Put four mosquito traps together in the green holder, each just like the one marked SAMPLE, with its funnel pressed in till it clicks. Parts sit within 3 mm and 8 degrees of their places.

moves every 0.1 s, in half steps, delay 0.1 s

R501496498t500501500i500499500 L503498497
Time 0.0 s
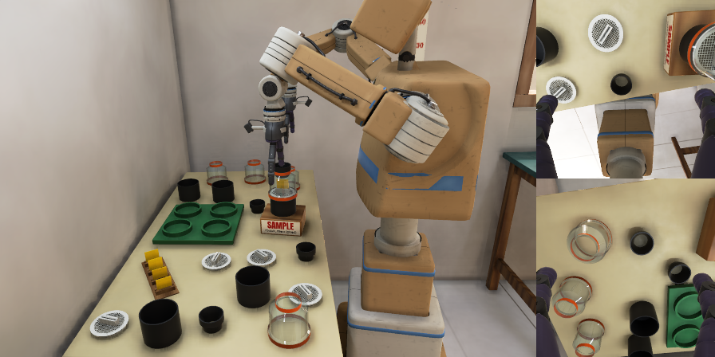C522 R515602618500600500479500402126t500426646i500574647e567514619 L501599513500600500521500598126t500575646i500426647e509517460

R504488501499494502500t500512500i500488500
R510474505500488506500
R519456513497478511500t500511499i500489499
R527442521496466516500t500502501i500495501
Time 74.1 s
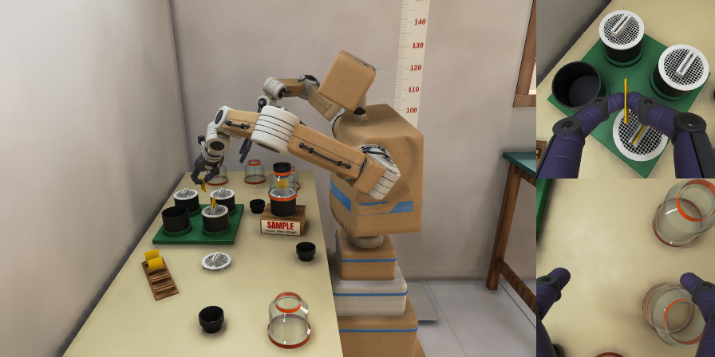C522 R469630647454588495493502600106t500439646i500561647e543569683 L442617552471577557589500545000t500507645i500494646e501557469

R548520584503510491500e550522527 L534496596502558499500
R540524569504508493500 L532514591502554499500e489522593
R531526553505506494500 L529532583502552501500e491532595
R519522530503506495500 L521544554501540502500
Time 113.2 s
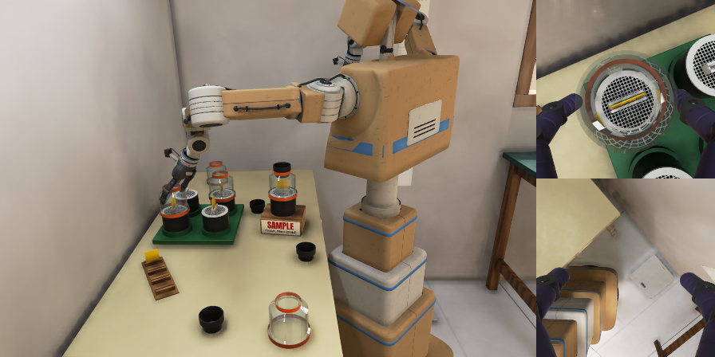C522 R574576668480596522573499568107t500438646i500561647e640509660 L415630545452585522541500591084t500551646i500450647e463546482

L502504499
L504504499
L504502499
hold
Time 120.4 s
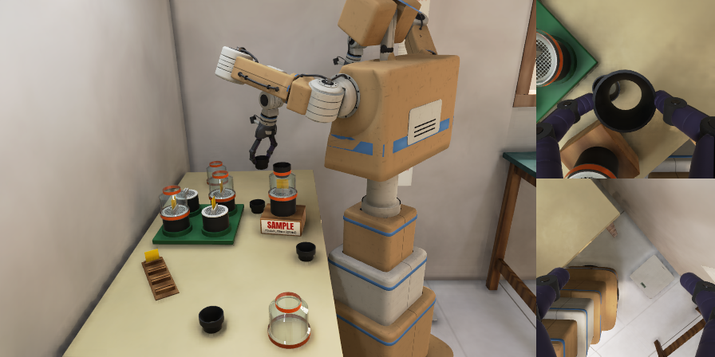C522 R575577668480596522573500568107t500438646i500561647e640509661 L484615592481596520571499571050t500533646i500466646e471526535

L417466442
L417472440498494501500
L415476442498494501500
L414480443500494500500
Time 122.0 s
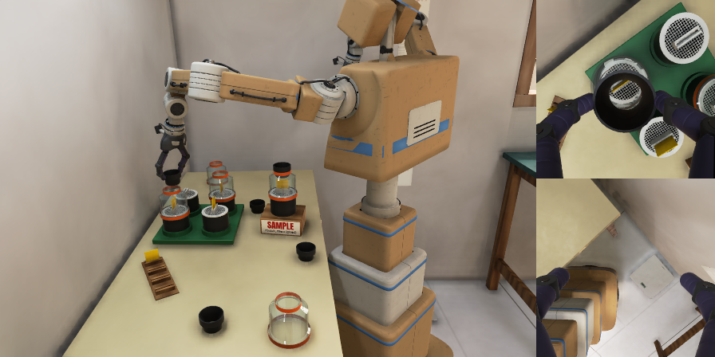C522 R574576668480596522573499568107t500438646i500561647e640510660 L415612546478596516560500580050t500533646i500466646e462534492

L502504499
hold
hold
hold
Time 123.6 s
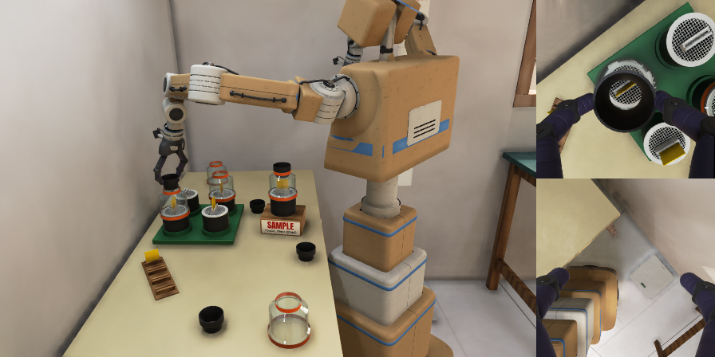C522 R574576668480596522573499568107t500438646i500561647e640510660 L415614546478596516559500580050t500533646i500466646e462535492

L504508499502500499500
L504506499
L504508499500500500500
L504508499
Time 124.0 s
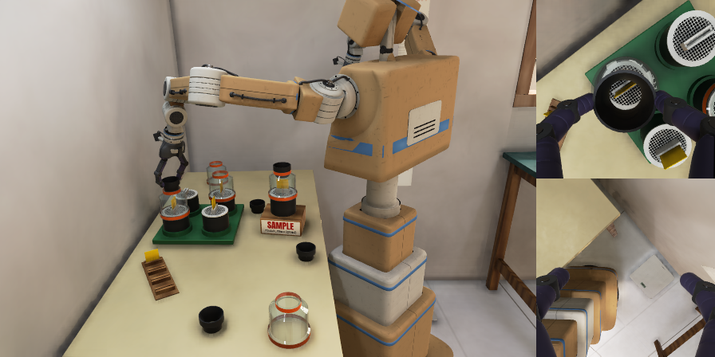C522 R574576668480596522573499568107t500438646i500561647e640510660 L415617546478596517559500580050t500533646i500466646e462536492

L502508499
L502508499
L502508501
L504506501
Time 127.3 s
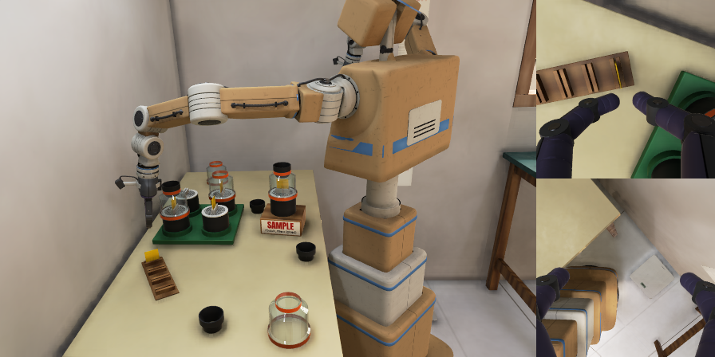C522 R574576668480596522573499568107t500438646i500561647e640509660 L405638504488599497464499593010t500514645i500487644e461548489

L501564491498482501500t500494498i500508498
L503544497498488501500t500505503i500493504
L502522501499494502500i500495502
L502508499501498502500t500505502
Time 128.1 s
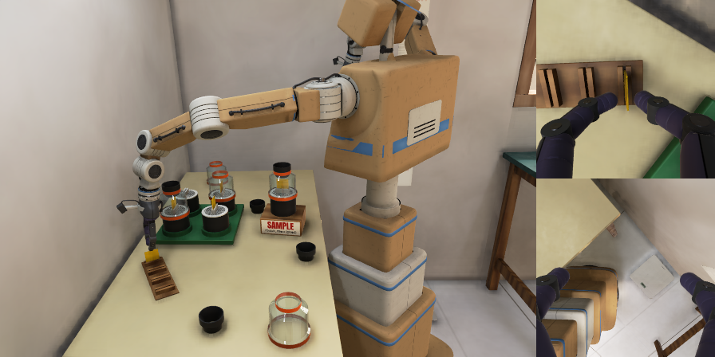C522 R574576668480596522573499568107t500438646i500561647e640509660 L405650503488599494454500589016t500517646i500485647e460555493

L504498501
L502506501
L503516503498500501500
L503524503
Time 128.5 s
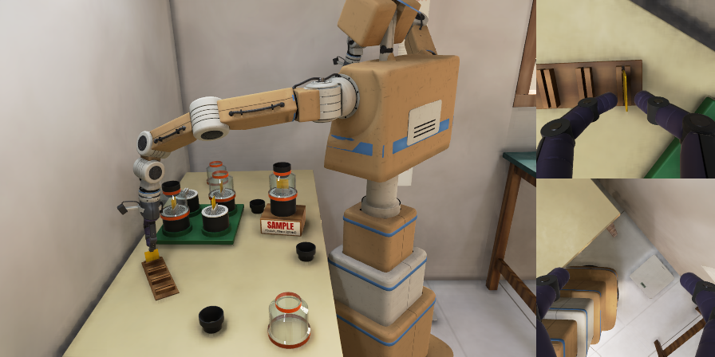C522 R574576668480596522573499568107t500438646i500561647e640509660 L405652503488599494454500589016t500517646i500484647e460556494

L504528501t500495500i500505500
L504518501
L502504499t500494500i500505500
Lt500494500i500505500
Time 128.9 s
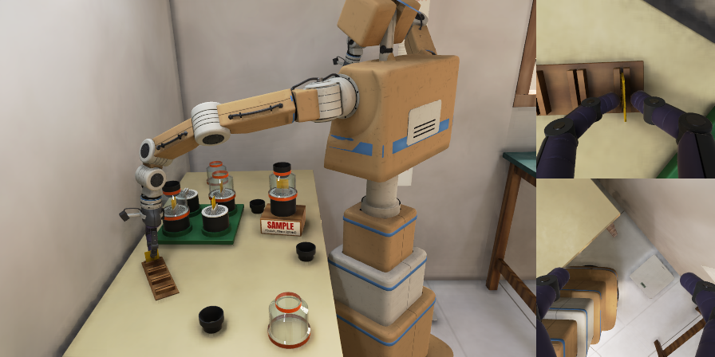C522 R574576668480596522573499568107t500438646i500561647e640509660 L405657504488599493454500589007t500512646i500489647e460560497

L504494499t500495500i500505500
Lt500495500i500505500
L504492501t500499499i500502499
L504486499t500494497i500508496
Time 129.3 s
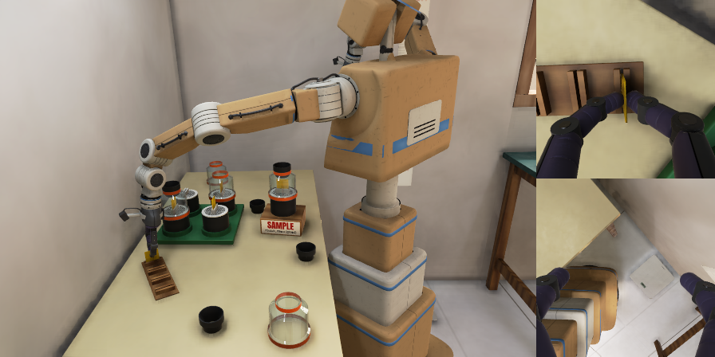C522 R574576668480596522573499568107t500438646i500561647e640509660 L405656504488599493454500589000t500508647i500491647e460559496

L504476501t500490495i500515492
L508456506500494500500t500487493i500519490
L514438512500486500500t500488494i500518491
L527422527500476500500i500518491
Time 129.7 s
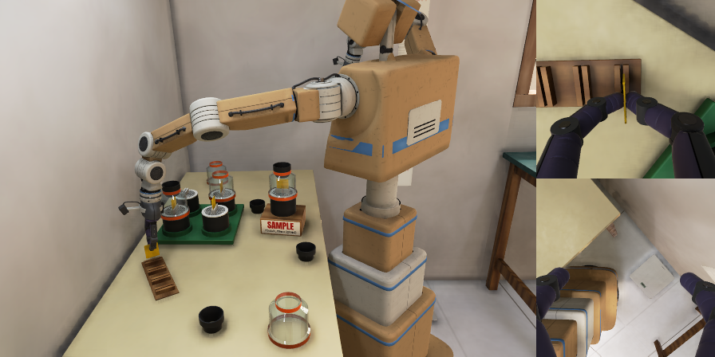C522 R574576668480596522573499568107t500438646i500561647e640509660 L406648505488599493450500587000t500506645i500493646e460554493

L539412545500470500500
L547412557500468500500
L552416561499466498500e500454521
L555422565499466498500e499450532
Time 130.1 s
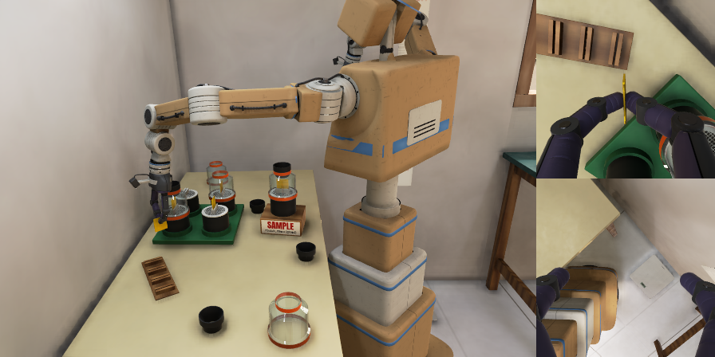C522 R574576668480596522573499568107t500438646i500561647e640509660 L413632515488599491434499575000t500506645i500493646e461546490

L556422569499468498500e501444544
L559424570499468498500e505436551
L559426570499468498500e509438556
L560428574499468498500e513438565
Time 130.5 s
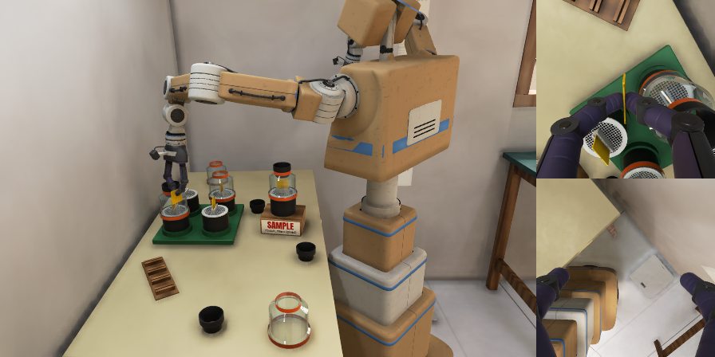C522 R574576668481596522573499568107t500438646i500561647e640509660 L426614531491599489416499554000t500506645i500493646e462531498

L561436571499468496500e518440568
L555448565499474498500e522446564
L545462553499478498500e519462555
L534480538499482498500e513480542
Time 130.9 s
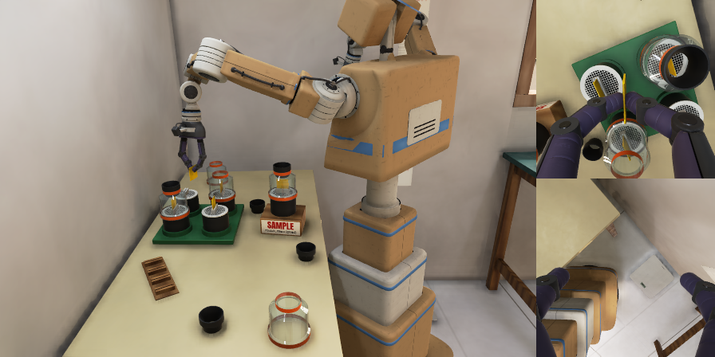C522 R574576668480596522573499568107t500438646i500561647e640509660 L437603545494599487407499537000t500506645i500493646e466520510

L521496521501488498500e506492527
L511502509501494498500
hold
hold
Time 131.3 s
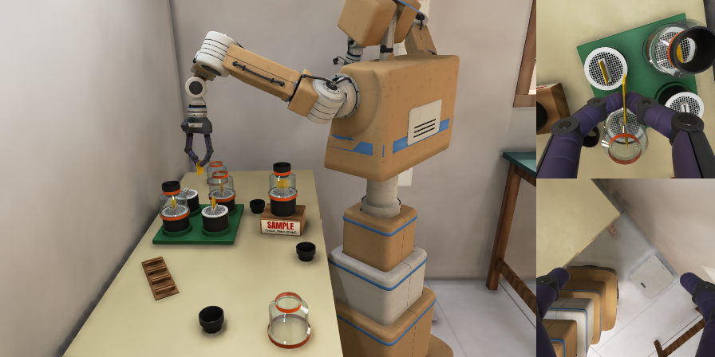C522 R574576668480596522573499568107t500438646i500561647e640509660 L439603549496599486405500531000t500506645i500493646e467518512

hold
hold
hold
L501498496
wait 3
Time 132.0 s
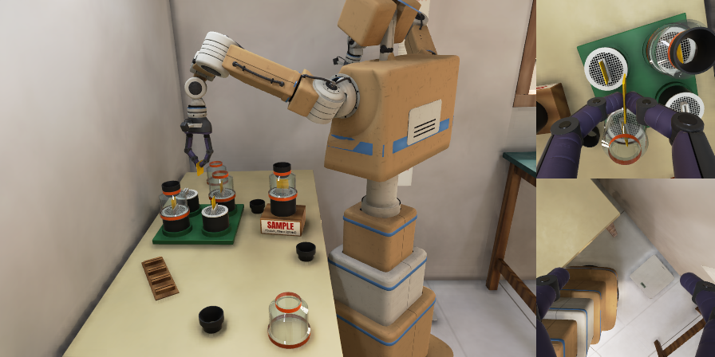C522 R574576668480596522573499568107t500438646i500561647e640509660 L439603548496599487405500531000t500506645i500493646e467518512

B500500495
B501501482
B501501465
B502502450
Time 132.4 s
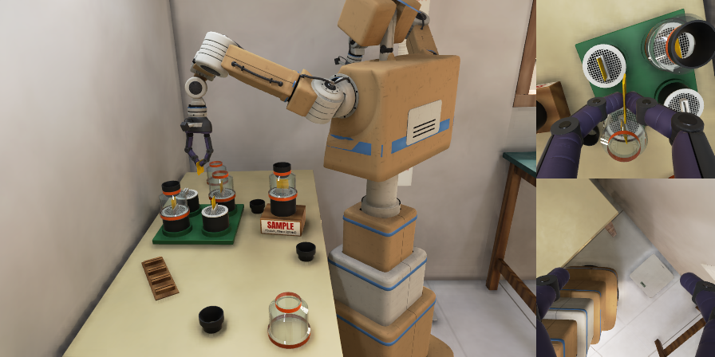C522 R579576668481596523576499565107t500438646i500561647e646509657 L439603554495599487406500535000t500506645i500493646e465518519

B502502441
B502502439
B502502445
B502502458
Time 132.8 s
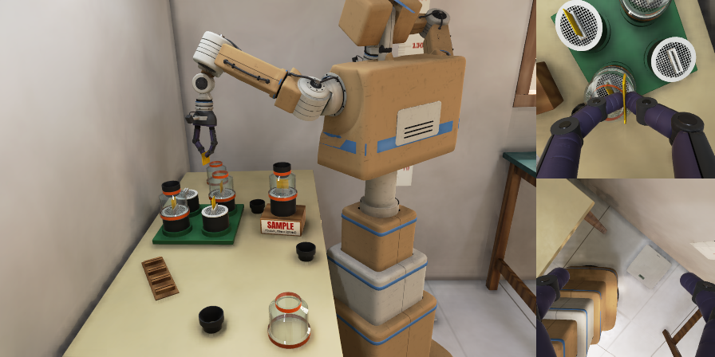C522 R599576668485596525586500551107t500438646i500561647e663509646 L441603580493599488414500551000t500506645i500493646e460518541

B501501474
hold
hold
hold
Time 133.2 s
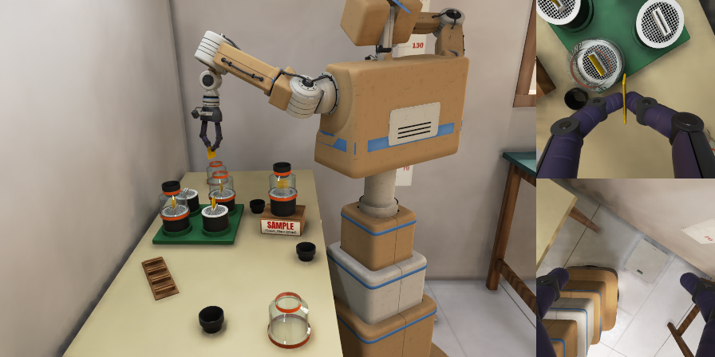C522 R606576667487596526589500546107t500438646i500561647e667509642 L443603589492599488417500556000t500506645i500493646e460518547

hold
L494502495500492500500
L483510493500486500500
L466522485500482500500
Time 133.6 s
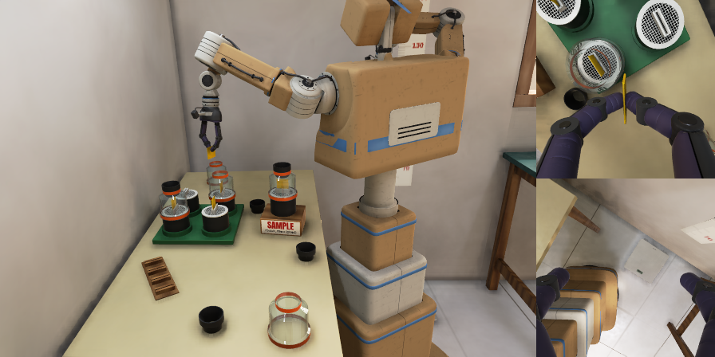C522 R606576667487596526589499546107t500438646i500561647e667509642 L442604589493599488416500554000t500506645i500493646e460519547

L448534480501480502500
L437546477501476502500
L430554475500470500500
L430558475502466501500
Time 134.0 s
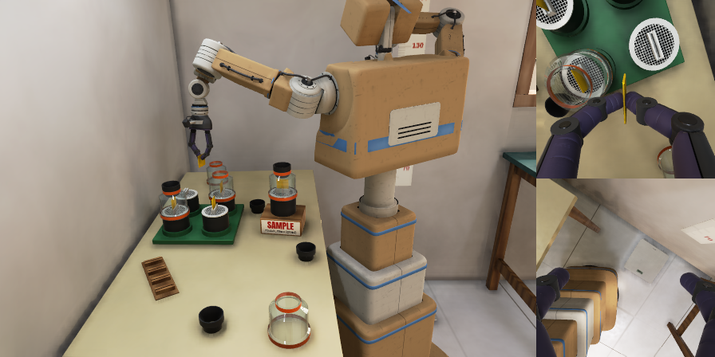C522 R606576667487596526589499546107t500438646i500561647e667509642 L430613584496599487407501538000t500506645i500493646e457528549

L437556477503464503500
L455550482501468502500
L474542489501474502500
L490528495501482502500
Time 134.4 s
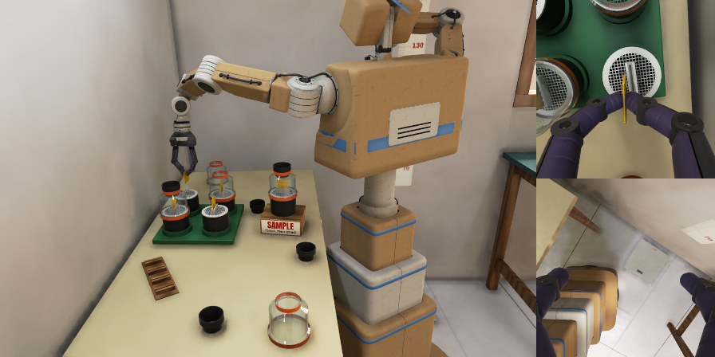C522 R606576667487596526589499546107t500438646i500561647e667509642 L418625580499599486401501514000t500506645i500493646e457539554

L499516496501492502500
hold
hold
hold
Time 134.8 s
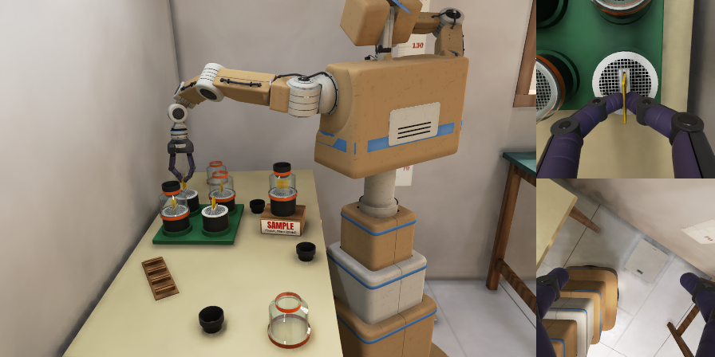C522 R606576667487596526589499546107t500438646i500561647e667509642 L417629580499599486400500508000t500506645i500493646e456541554

hold
hold
L504496499
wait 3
L505498496500498500500
L505504496
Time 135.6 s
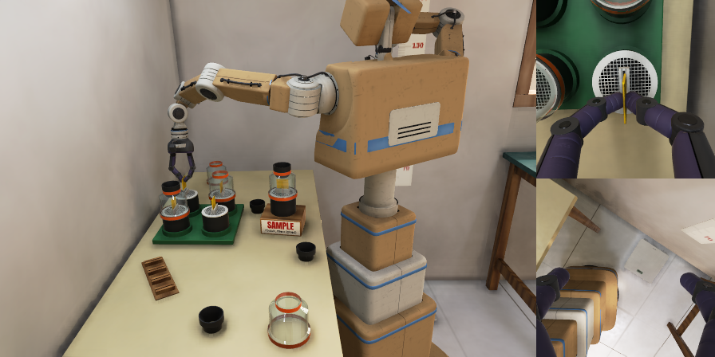C522 R606576667487596526589499546107t500438646i500561647e667509642 L417629580499599486400500508000t500506645i500493646e457541555

L505508496500498500500
L505508496
L503508497
L503508497
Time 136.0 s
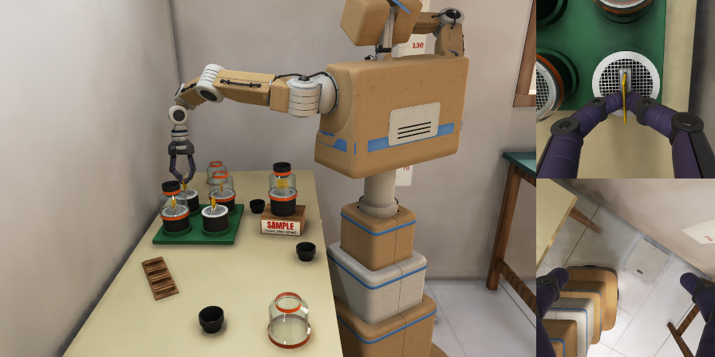C522 R606576667487596526589499546107t500438646i500561647e667509642 L417631580499599486400500506000t500506645i500493646e456543555

L504508499
L504508499
L503506497
L503504497
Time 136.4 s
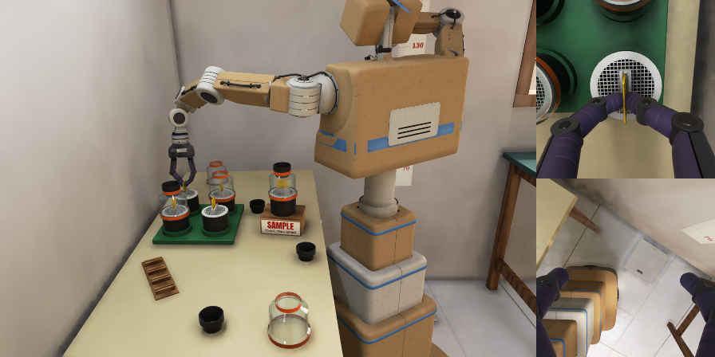C522 R606576667487596526589499546107t500438646i500561647e667509642 L417634580499599486400500506000t500506645i500493646e457544555

L503502497
hold
hold
L503500497t500490495
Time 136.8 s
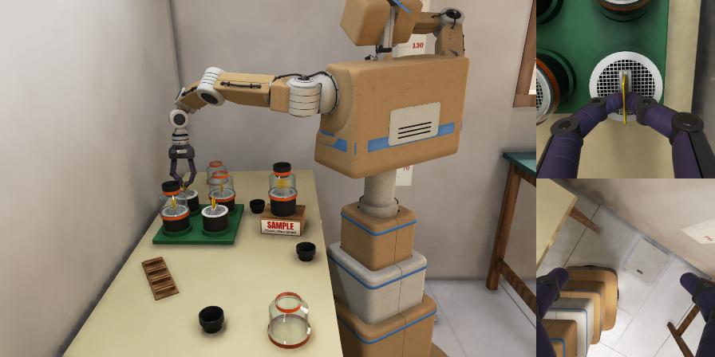C522 R606576667487596526589500546107t500438646i500561647e667509642 L417634580499599486400500506000t500506645i500493646e457545555

Lt500495498i500509496
L503498497t500501500i500499500
L503496497t500502500i500498500
L503494497t500504500i500496500
L503488497t500508500i500493500
L503480497t500509500i500492500
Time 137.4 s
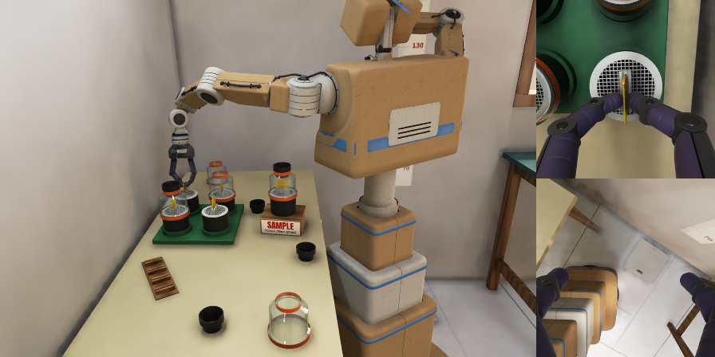C522 R606576667487596526589499546107t500438646i500561647e667509642 L417633580499599486400500506005t500510645i500489646e456544555

L505470496502508499500t500506500i500495500
L508464498504520499500t500506500i500494500
L510468499506538498500t500516501i500484501
L515474500505552496500t500527501i500473501e489482472
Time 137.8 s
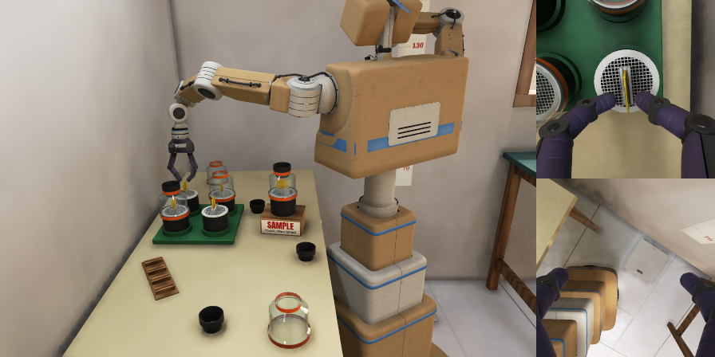C522 R606576667487596526589499546107t500438646i500561647e667509642 L418627580498599489402500522024t500521646i500480646e455538550

L521478502508560498500t500535500i500465500e488488466
L526478504508562498500t500532500i500467500e490482466
L531478507508562500500t500520499i500478499e492482467
L534478508506562500500e493490469
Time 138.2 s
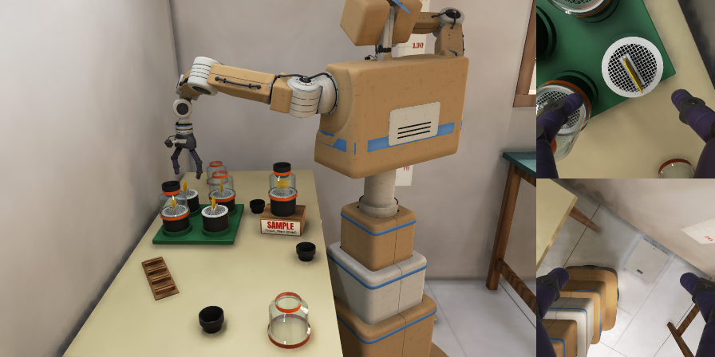C522 R606576667487596526589499546107t500438646i500561647e667509642 L422623582496600496423499563099t500559647i500443647e452534541

L535478506506560500500e494492473
L536480508507562502500e497484476
L538480509505562503500
L539480511506560505500
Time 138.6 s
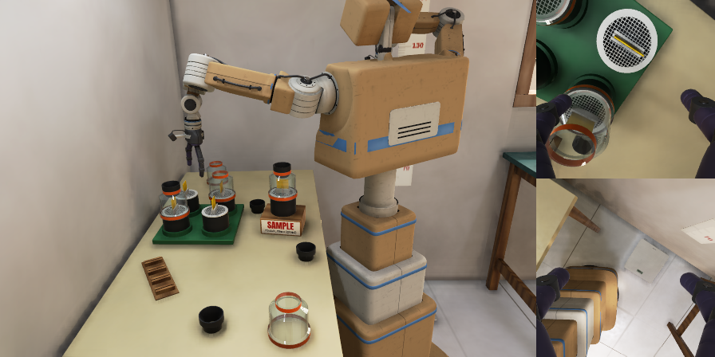C522 R606576667487596526589499546107t500438646i500561647e667509642 L430619584493600503460495591105t500561646i500440647e451531534

L541482511506560505500
L543482510506560505500
L543482510504560507500e498500486
L543480512505562509500e498502488
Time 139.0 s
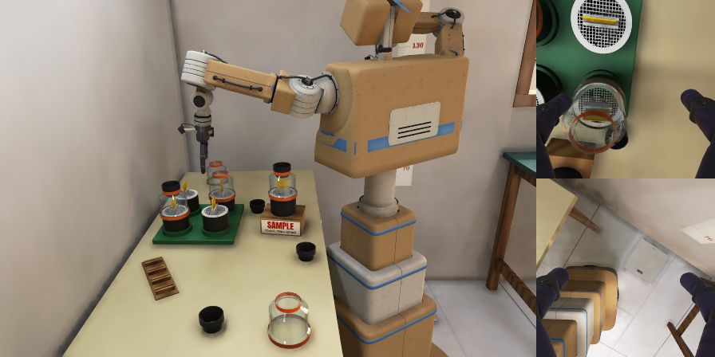C522 R606576667487596526589499546107t500438646i500561647e667509642 L438616587491599510505490599105t500561646i500440647e451529529

L543482512503562510500
L546482513503562511500
L546482513503560511500
L545484511503558511500
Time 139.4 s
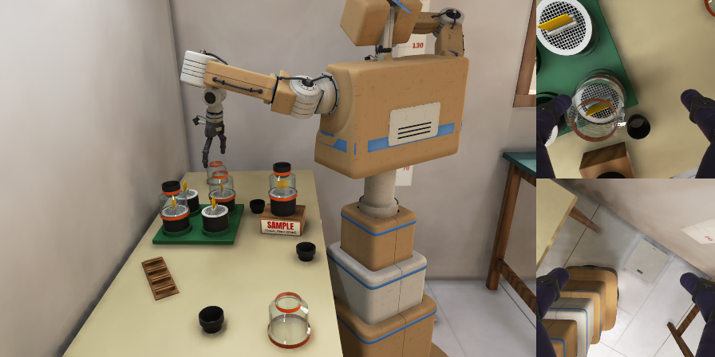C522 R606576667487596526589499546107t500438646i500561647e667509642 L448612591489598517551490586105t500561646i500440647e451528527

L541484512502558514500
L536486510502556514500
L526490504502548512500
L515494502501540510500
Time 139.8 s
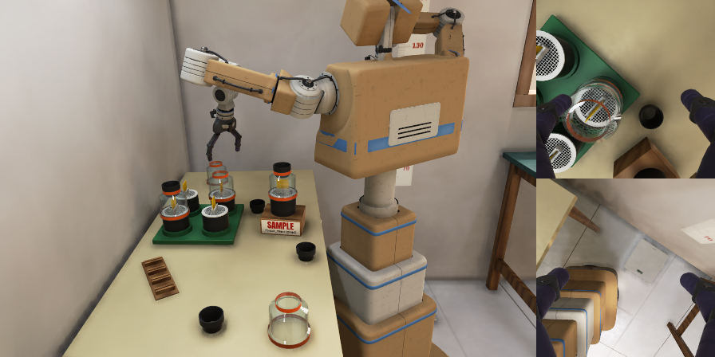C522 R606576668487596526589499546107t500438646i500561647e667509642 L455610593487596524582497558105t500561646i500440647e451527527

L506496500500526508500
L504498499501514504500
L501498498501508502500
L501498498
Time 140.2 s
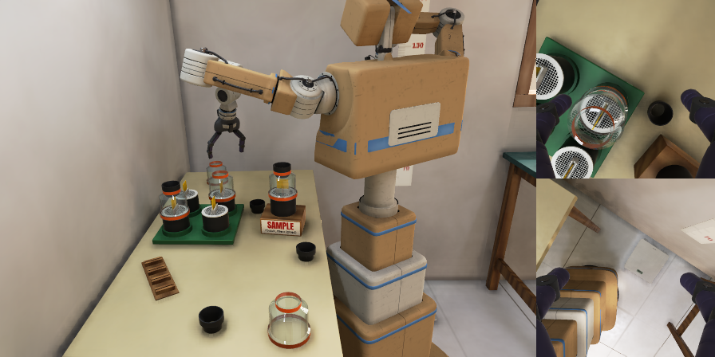C522 R606576667487596526589499546107t500438646i500561647e667509642 L456610593487596526589500545105t500561646i500440647e451528526

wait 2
B500500501
B500500506
B500500515
B501500523
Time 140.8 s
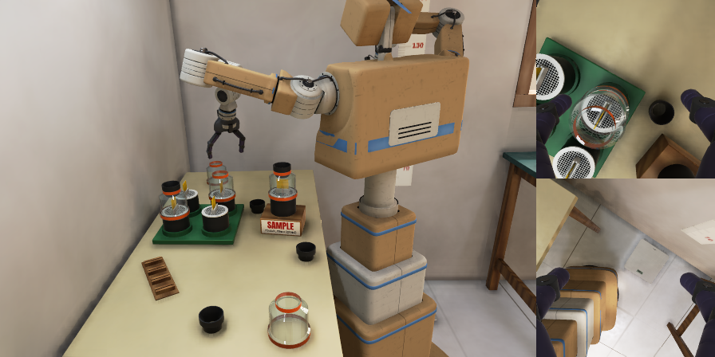C522 R604576668487596526588500547107t500438646i500561647e665509644 L455610592486596526589500547105t500561646i500440647e452528523

B501500531
B501501538
B501501545
B501500551
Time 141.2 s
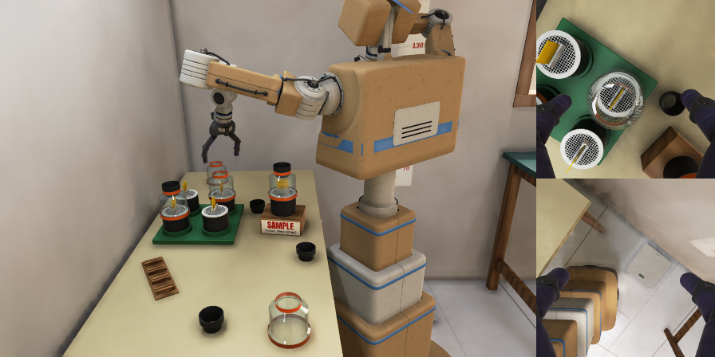C522 R592576669484596525583500556107t500438646i500561647e653509652 L451610579484596524583500555105t500561646i500440647e455528509

B501500559
B501501564
B501501567
B501501573
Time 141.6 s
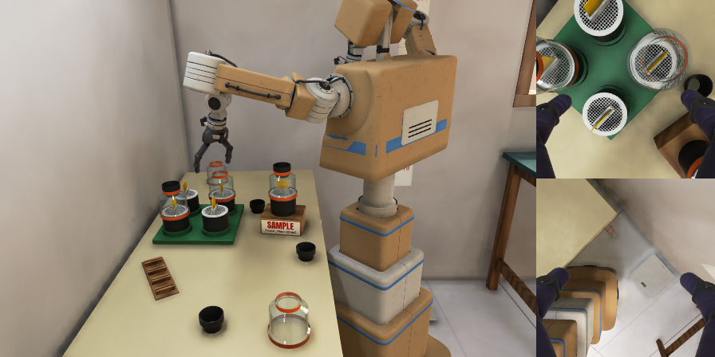C522 R572576669481596522573499568107t500438646i500561647e638509661 L448610558480596522574500568105t500561646i500440647e461528491

B501501578
B502501580
B502501582
B501501581
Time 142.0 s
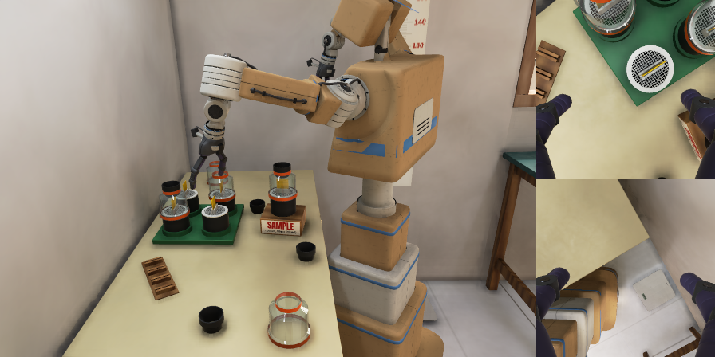C522 R540576662476596516553499585107t500438646i500561647e602509672 L449610522475596516554500584105t500561646i500440647e482528458

B501501584
B502501583
B502501581
B501501581
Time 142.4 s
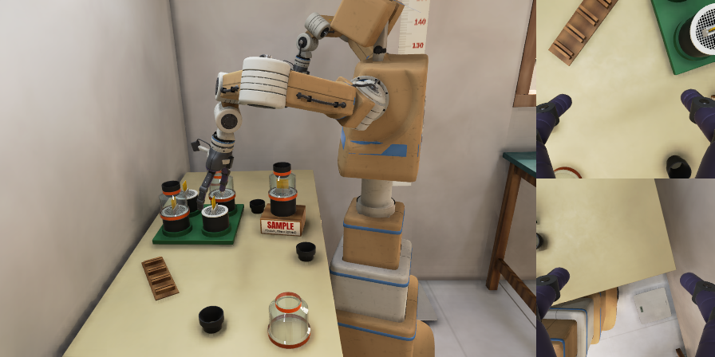C522 R516576649473596510534499594107t500438646i500561647e578509673 L457610493472596510534500594105t500561646i500440647e500528440

B501501578
B502501575
L502496501 B502500570
B501500564
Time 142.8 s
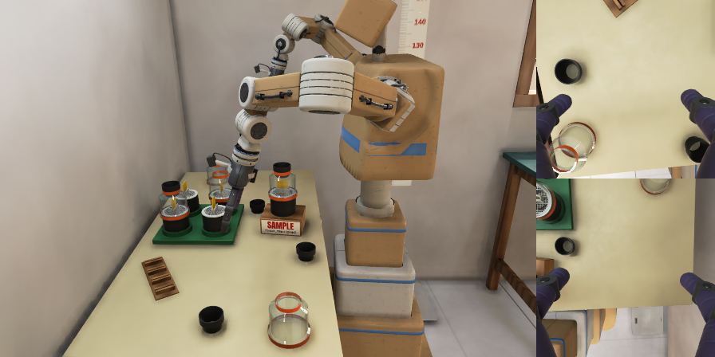C522 R491576628471596503508499600107t500438646i500561647e542509666 L475610461471596503508500600105t500561646i500440647e533528421

B501501561
B501501554
B501500548
B501500541
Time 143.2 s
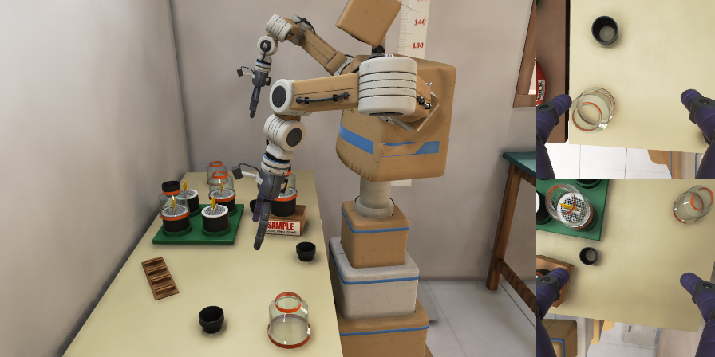C522 R478576610471596498490499599107t500438646i500561647e522509657 L492610444471596497491500600105t500561646i500440647e555528414

B500501533
B500501525
B501500518
B500500510
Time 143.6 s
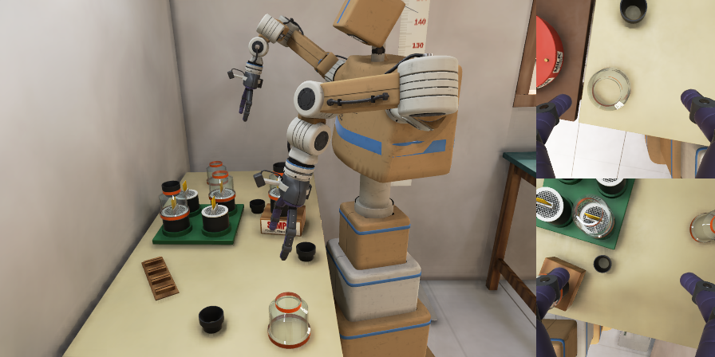C522 R473576600471596495481499598107t500438646i500561647e513509652 L502610435471596495481500598105t500561646i500440647e566528412

hold
hold
hold
hold
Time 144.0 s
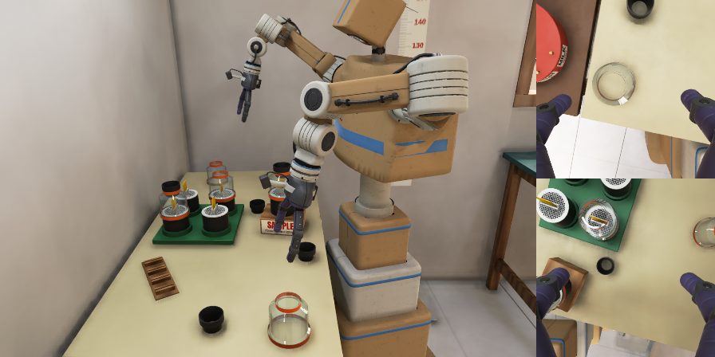C522 R472576599471596495480499598107t500438646i500561647e513509651 L503610435471596494480500598105t500561646i500440647e567527412

R504514499t500505500i500496500e497500497 L504508499497496505500
R507532496499500498500t500512500i500489500e494502494 L505524496495494512500
R512550490i500489500e481518493 L508548491496492514500e509542487
R514568485499500498500t500508500i500489500 L508570485496492514500e509560483
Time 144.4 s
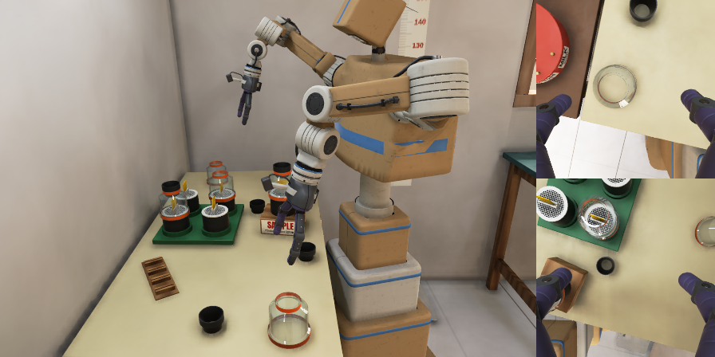C522 R473582598472596495480500598093t500445646i500555647e511511651 L503614434467594491477501597105t500561646i500440647e568532410

R514582483501500496500t500504500i500496500 L509588481492490521500e515578481
R516592483t500504500i500496500 L511594480490486530500
R516594483501500496500t500497500i500499500 L512578484492482534500
R518598482t500499500i500491499 L512556490492484534500e539564490
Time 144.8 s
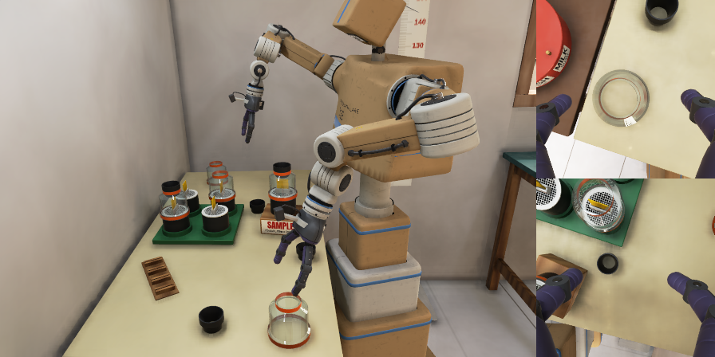C522 R475601594475597496480499598080t500452646i500548647e503519646 L504633429453587482468502595105t500561646i500440647e572547407

R516596485499500496500t500501500i500497500 L509528495493488525500
R518598484500500494500t500502500 L507510496495492518500
R514596485500500494500t500509500i500492500
R514598483498498494500t500503500i500501500e474562468
